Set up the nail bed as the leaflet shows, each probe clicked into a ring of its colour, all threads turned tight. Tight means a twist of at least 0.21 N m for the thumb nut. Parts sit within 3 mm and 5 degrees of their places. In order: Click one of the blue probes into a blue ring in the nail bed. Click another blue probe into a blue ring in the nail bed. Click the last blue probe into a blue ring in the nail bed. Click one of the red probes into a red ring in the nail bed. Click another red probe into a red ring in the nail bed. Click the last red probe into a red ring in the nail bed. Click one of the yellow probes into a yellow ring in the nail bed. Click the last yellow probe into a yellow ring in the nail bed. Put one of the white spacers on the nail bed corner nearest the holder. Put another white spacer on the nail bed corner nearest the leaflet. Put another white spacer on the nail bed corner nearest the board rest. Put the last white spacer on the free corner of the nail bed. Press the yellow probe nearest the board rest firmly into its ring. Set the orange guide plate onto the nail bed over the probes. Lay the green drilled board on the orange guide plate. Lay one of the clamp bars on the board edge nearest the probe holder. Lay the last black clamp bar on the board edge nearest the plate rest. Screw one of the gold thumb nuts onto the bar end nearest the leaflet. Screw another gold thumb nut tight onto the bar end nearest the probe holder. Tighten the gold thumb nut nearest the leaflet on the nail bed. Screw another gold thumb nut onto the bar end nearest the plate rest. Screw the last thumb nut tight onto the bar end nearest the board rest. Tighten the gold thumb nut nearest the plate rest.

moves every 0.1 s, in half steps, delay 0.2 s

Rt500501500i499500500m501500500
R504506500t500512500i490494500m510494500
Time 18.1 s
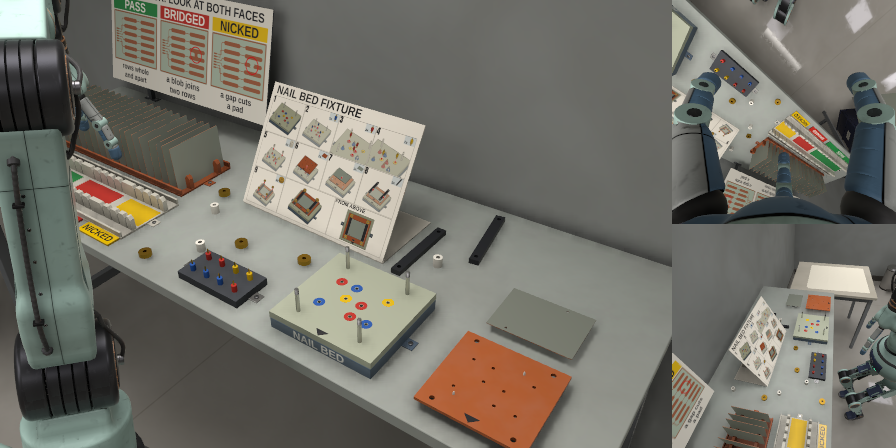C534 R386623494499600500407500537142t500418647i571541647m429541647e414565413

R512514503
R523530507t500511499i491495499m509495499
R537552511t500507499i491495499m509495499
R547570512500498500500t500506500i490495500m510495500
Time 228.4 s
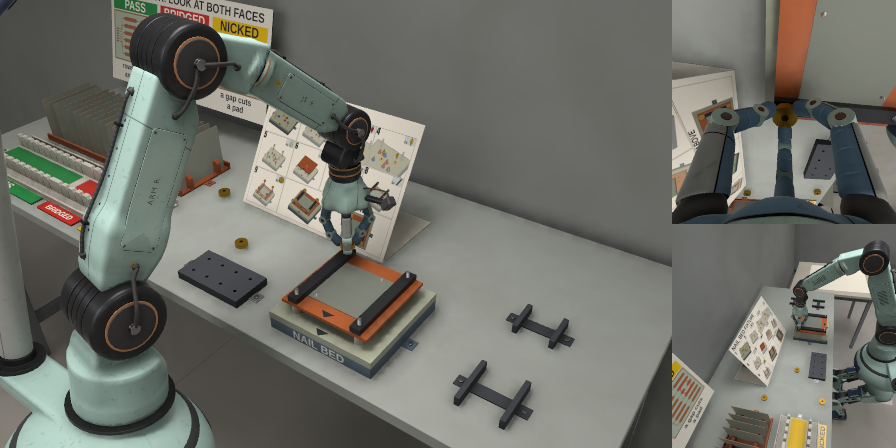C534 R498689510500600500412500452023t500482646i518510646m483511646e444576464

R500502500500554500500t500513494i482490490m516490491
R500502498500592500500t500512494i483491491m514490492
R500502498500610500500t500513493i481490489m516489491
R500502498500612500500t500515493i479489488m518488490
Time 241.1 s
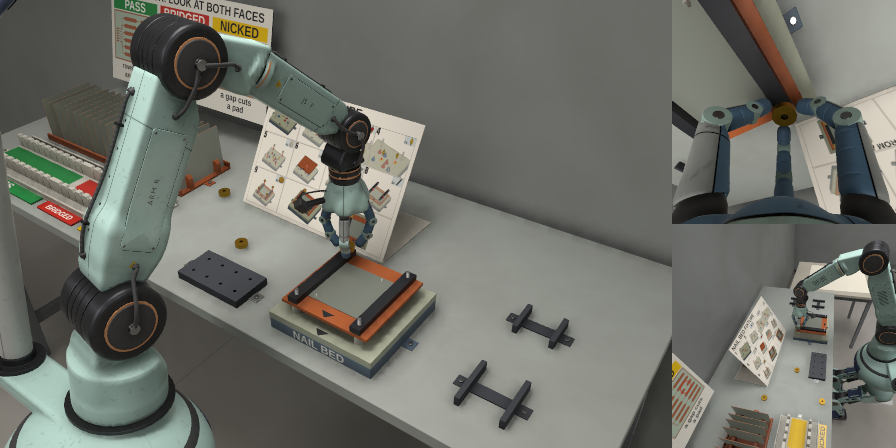C534 R498689510500600500499500600034t500475646i521513646m478512647e444576464

R500500500500382500500
R500500500500382500500
R500500500498384500500
R500500500498390500500
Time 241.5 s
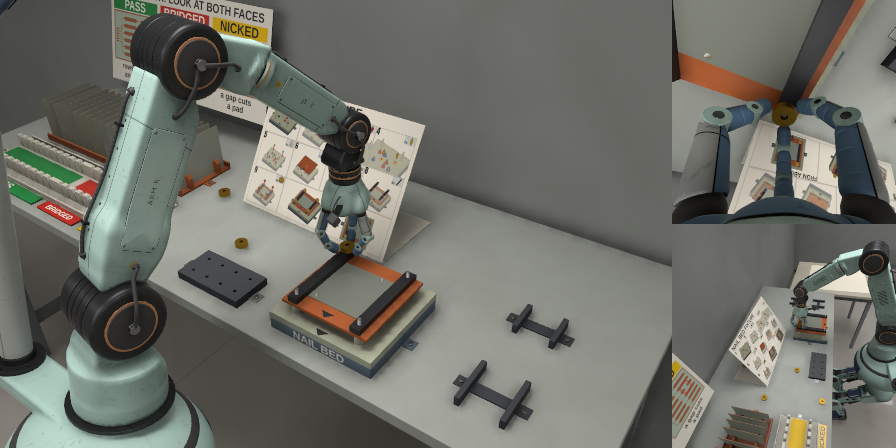C534 R498689510500600501422500563034t500475646i521513646m478512647e444576464

R500500500500432500500
hold
R500500500500496500500
hold
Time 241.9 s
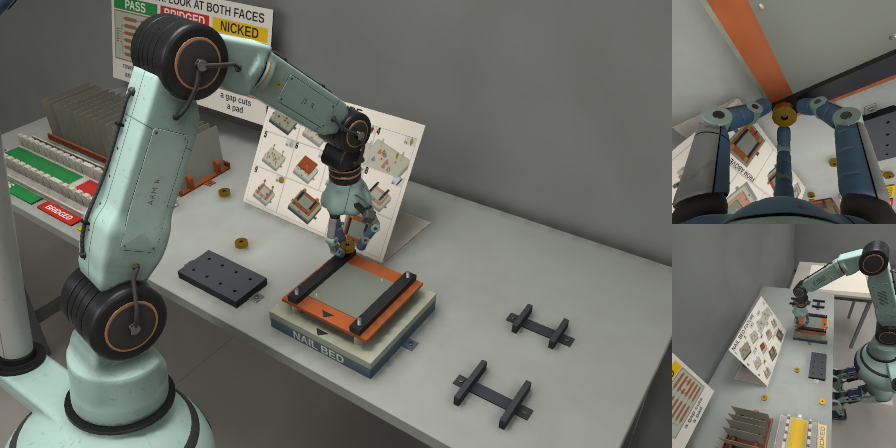C534 R498689510500600500400500504034t500475646i521513646m478512647e444576464

hold
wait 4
R500502500
hold
hold
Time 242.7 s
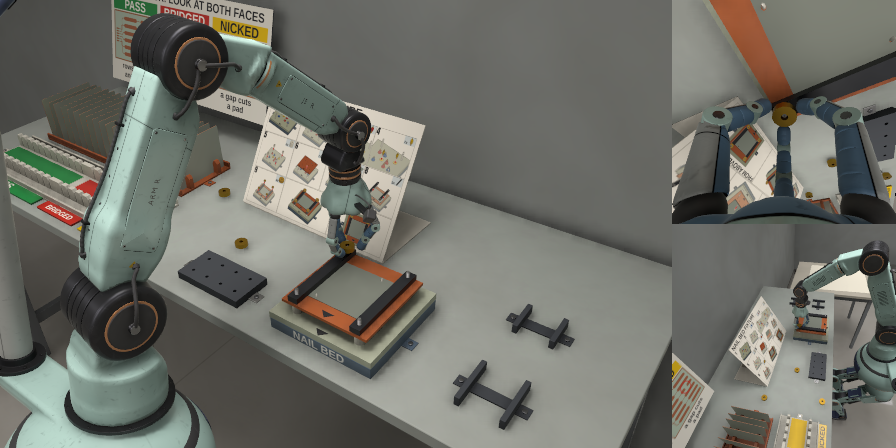C534 R498689510500600500400500504034t500475646i521513646m478512647e444576464

hold
Rt500504500i496498500m505497500
R500500500500502500500
Rt500504500i496498500
R500500500500504500500t500504500i496497500m505497499
R500500500500508500500t500504500i501500500m501500499
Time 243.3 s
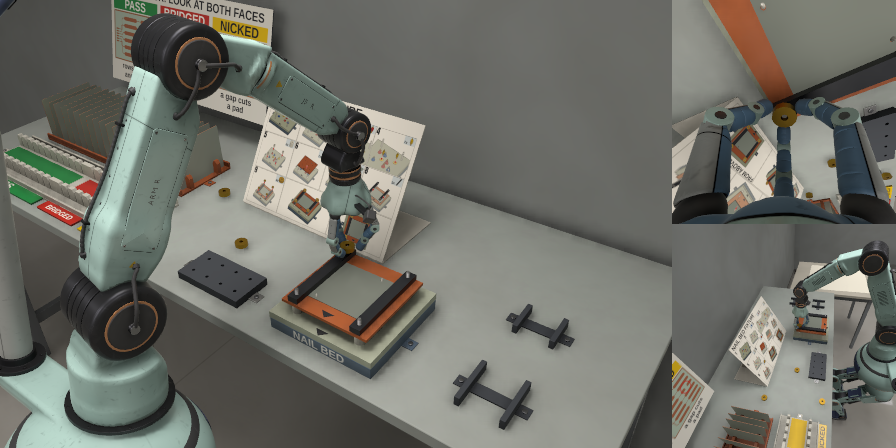C534 R498690510500600500400500504029t500478646i519511646m481511647e444576465

R500500500500520500500t500505498i492496497m509495496
R500500500500558500500t500511494i484491491m516490491
R500500500500596500500t500516491i477488486m522486486
R500500500502614500500t500515492i478489487
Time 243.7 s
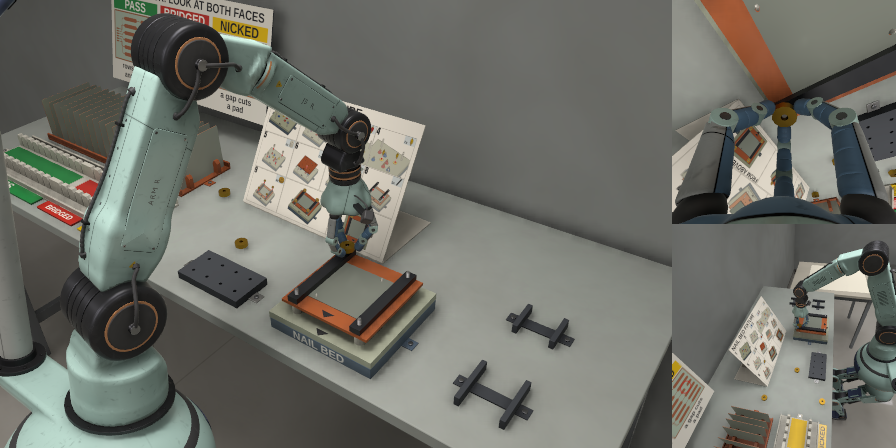C534 R498690510500600500401500512026t500480647i519510647m483511647e444576465

R500498500502616500500m521487487
R500498500500618500500i478491488
R502498500500618500500
R502498500500618498500
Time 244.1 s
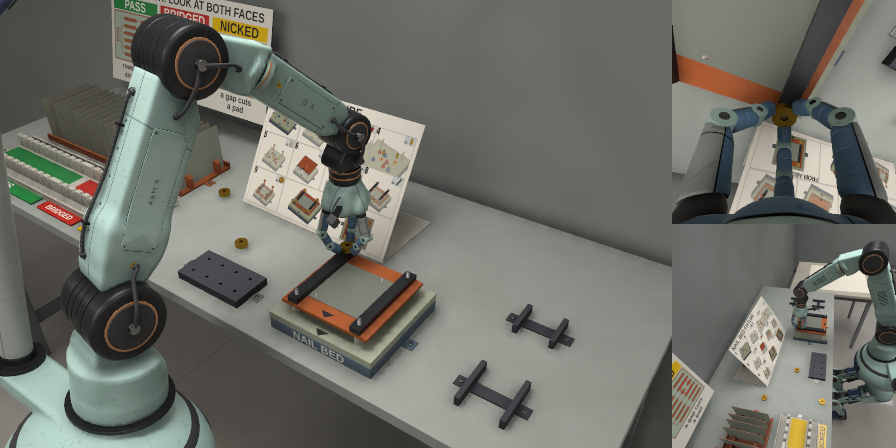C534 R498690510500600501438499579023t500481645i518509646m484510646e444576464

R500498500500618498500
R502498500500618500500
R502498500500618500500
R502498500500618500500i477492488m520486488
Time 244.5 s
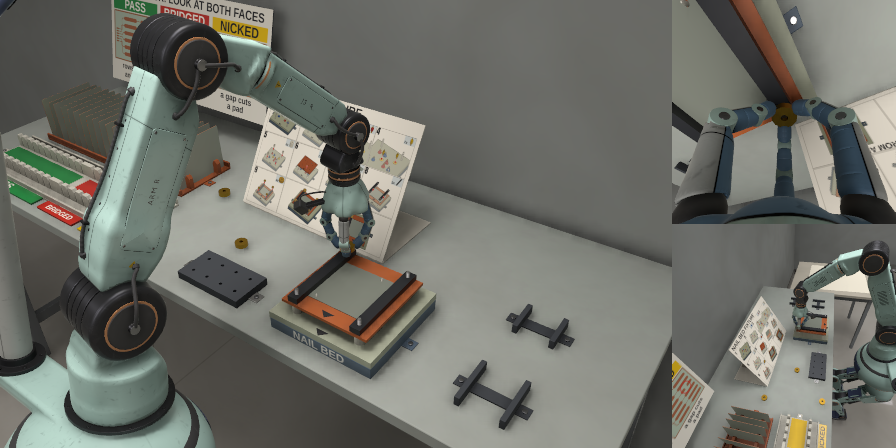C534 R498690510501600500521500598023t500481645i518509646m484510646e444576464

R502498500502616500500
R502498500502618498500
R502498500500616498500
R502498500500618500500i478493489
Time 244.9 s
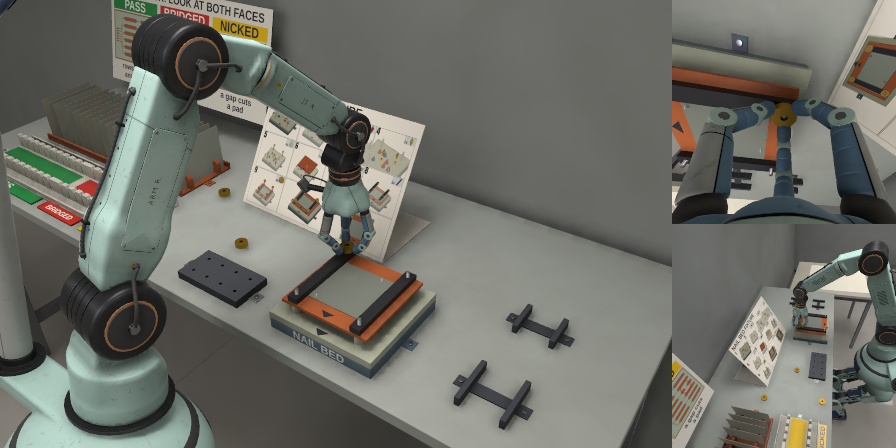C534 R498690510500600500589500545023t500480646i517509646m483509646e444576465

R502498500500620500500
R500498498500618500500
R500498498500618498500
R500498498500616498500
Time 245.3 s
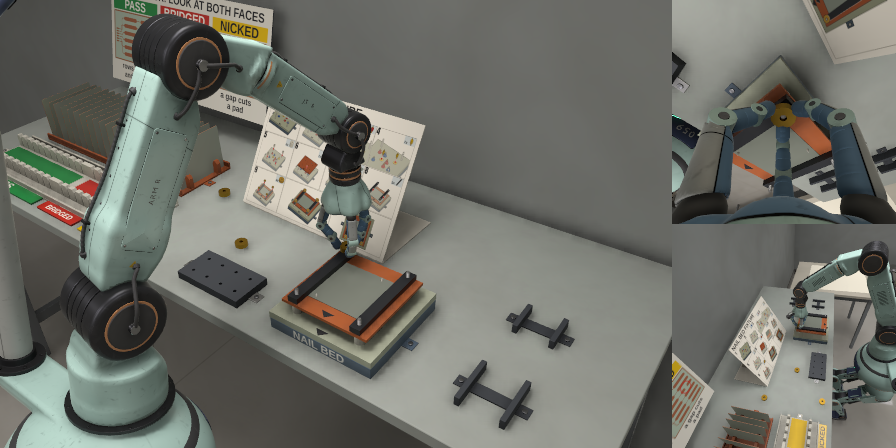C534 R498690510500600500592500460023t500480646i516509646m482508647e445577465

R500498500500618500500i480492489m523488487
R500498500502618500500
R500498500500616498500
R500498500500618498500
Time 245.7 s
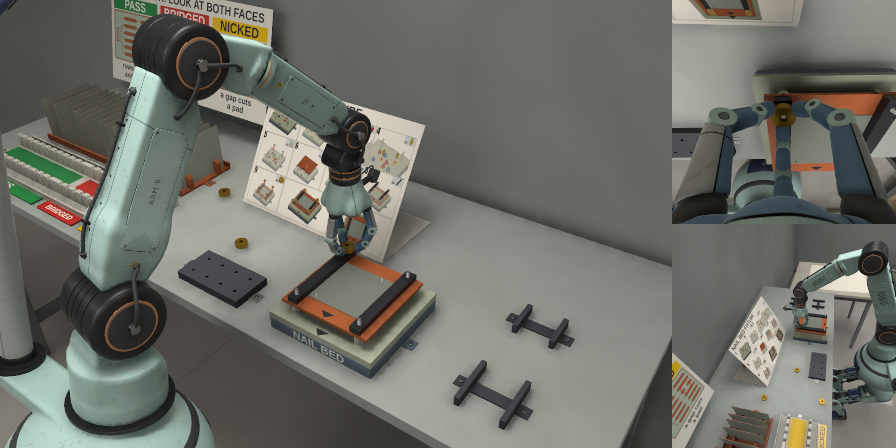C534 R498690510499600499527500404023t500481646i516510646m482508647e445577465

R500498500500610500500
R500498500500570500500
R500498500500526500500
hold
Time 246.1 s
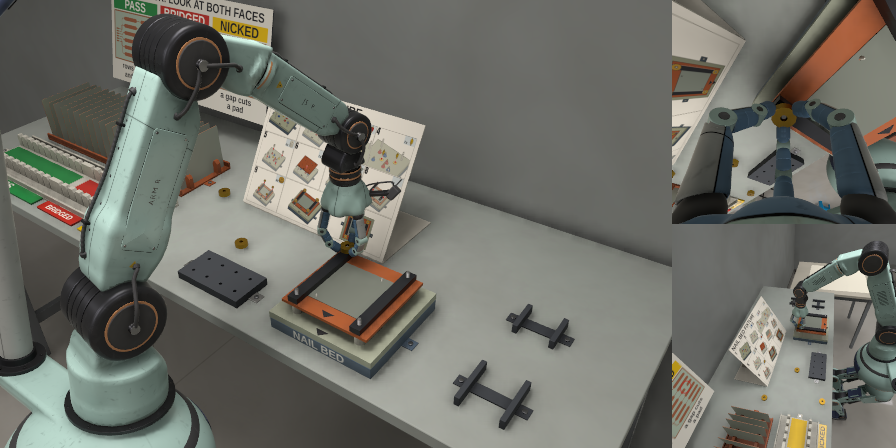C534 R498690510499600500446500416023t500481645i516510646m483509647e445576465

hold
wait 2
R500496500
hold
hold
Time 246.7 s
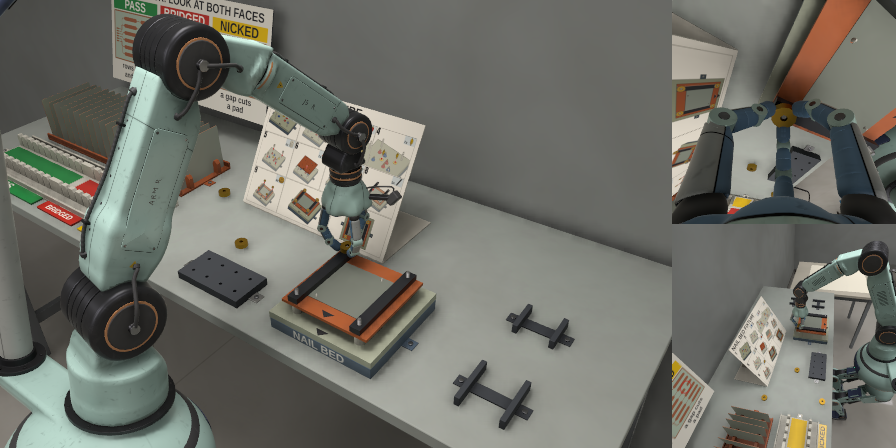C534 R498690510499600500436499423023t500481645i516510646m483509647e445577465

Rt500508497i489496495m512494494
R500496500500498498500t500499500i499500500m501500500
R500496500500492498500t500498500i502501500m498501500
R500496500500478500500t500496500i503501500m497501500
R500496500500442500500
R500498500498406500500
R500500500498388500500t500501500m500501500
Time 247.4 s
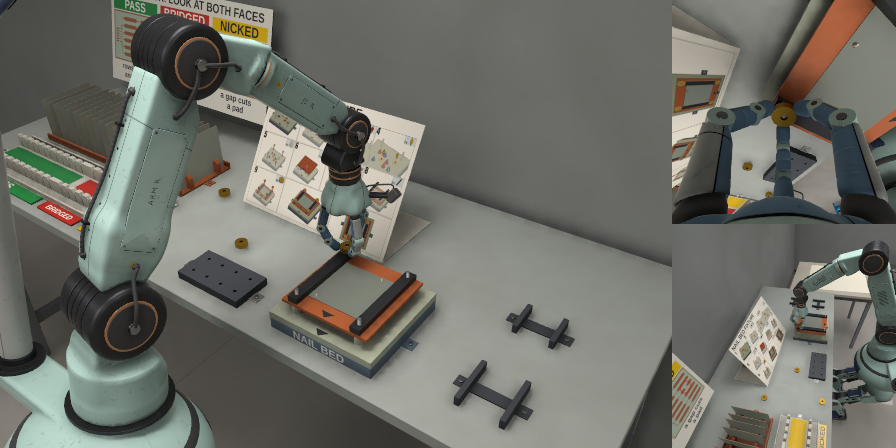C534 R498689510500600500443500418028t500478646i518511646m480510647e444576464

R500502500500384502500
R500502500500384502500t500501500i501501500m499502500
R500500500500384500500t500499500
R500500500500384500500i501501500
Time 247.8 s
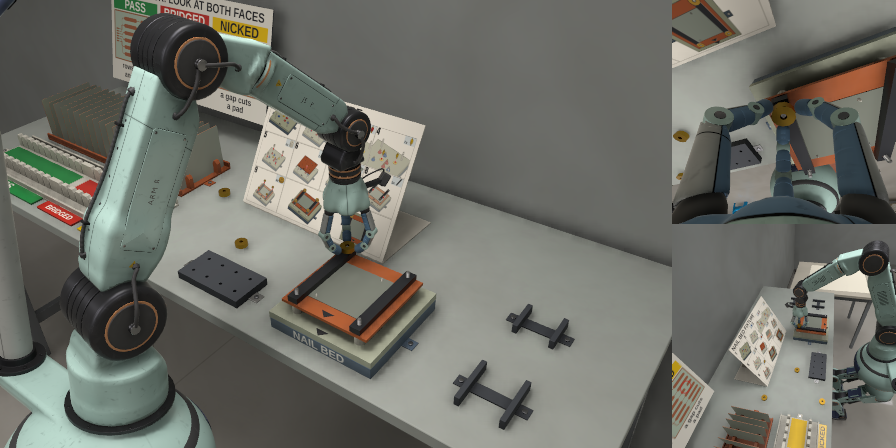C534 R498689510500600500517500401030t500477646i520511646m479511647e444576465

R500500500500382500500t500498500
R500500500500384500500i501500500
R500500500500386500500
R500500500500386502500i501500500
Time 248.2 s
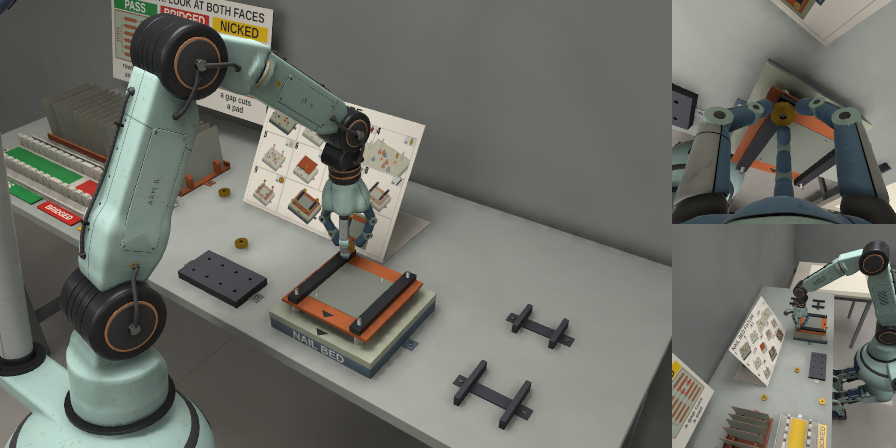C534 R498689510500600500586500450033t500476646i521512646m478512647e444576464

R500500500498382502500
R500500500498382500500t500500501
R500500500500384500500
R500500500500386500500
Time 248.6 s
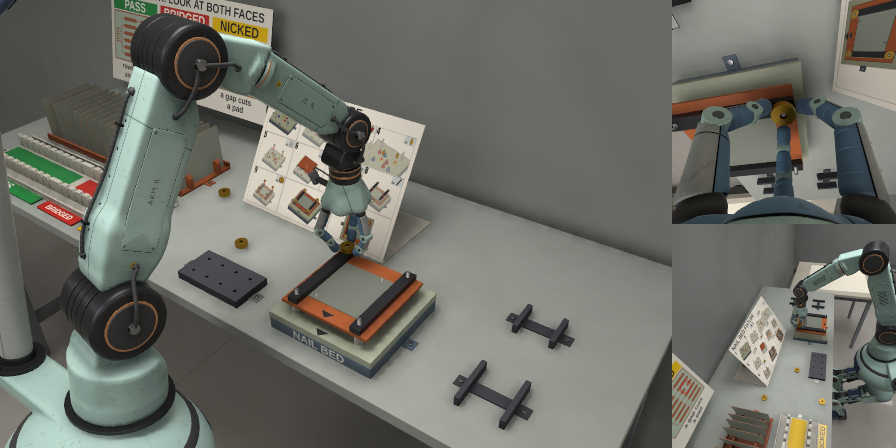C534 R498689510500600500594500533034t500475646i522512646m478512647e444576464

R500500500500382500500
R500500500500384502500
R500500500500384502500
R500500500500384500500
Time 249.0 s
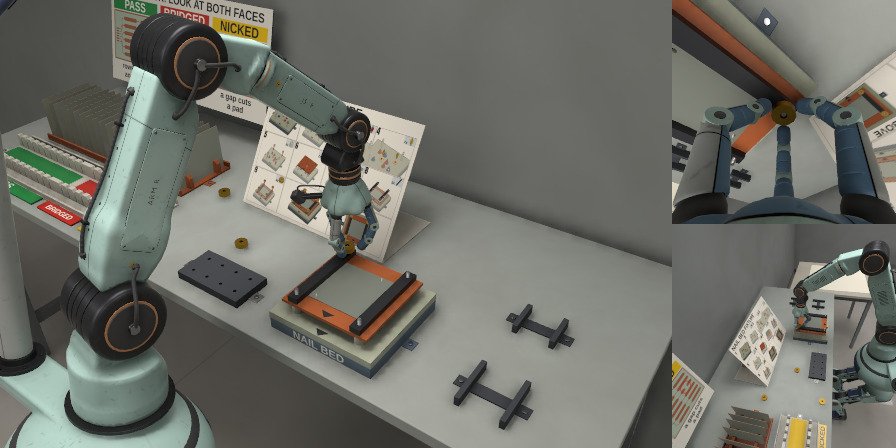C534 R498689510500600500535499594034t500475647i522512646m478512647e444576464

R500500500500386500500
R500500500500384500500
R500500500500384500500
R500500500500384500500
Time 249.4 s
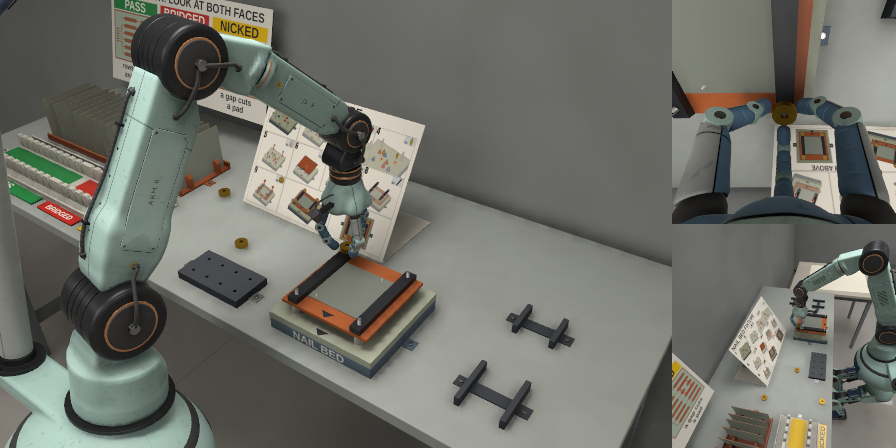C534 R498689510499600501452499588034t500475647i522512646m478512647e444576464

R500500500500390500500
R500500500500432500500
hold
hold
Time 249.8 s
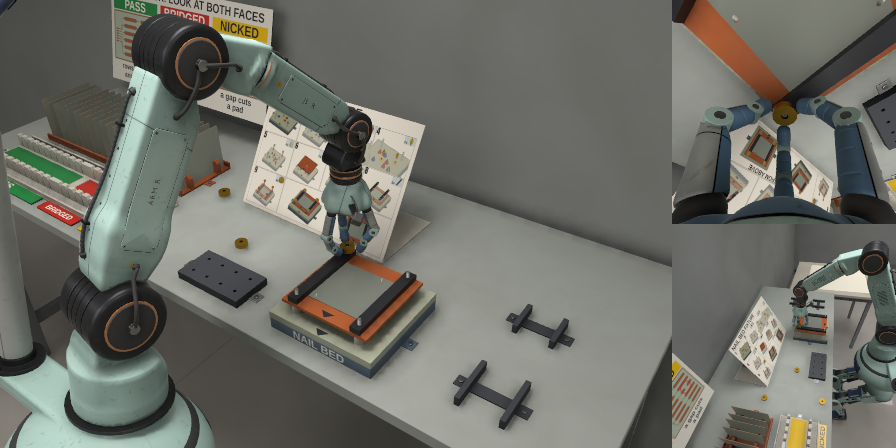C534 R498689510499600500402499522034t500475647i522512646m478512647e444576465

R500500500500500498500
hold
hold
hold
